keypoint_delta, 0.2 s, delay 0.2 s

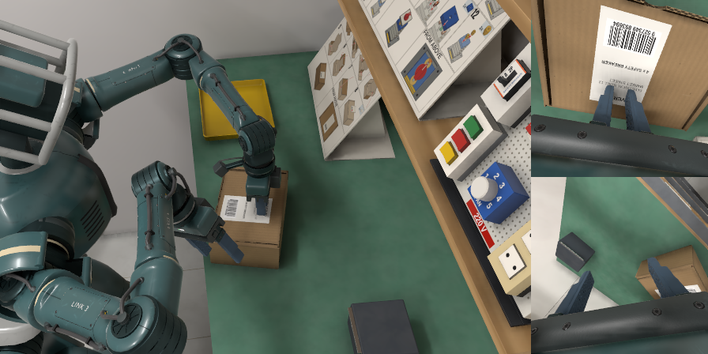R -83 922 688, 50 86 -5, -73 45 50, 80. L -5 1034 904, 5 100 -1, 12 1 99, 18. Base. Camera 1946, 0 72 69, 100 0 0

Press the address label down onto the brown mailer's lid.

R502501500499500501499500500 L482488503499500494500500503 B500500500
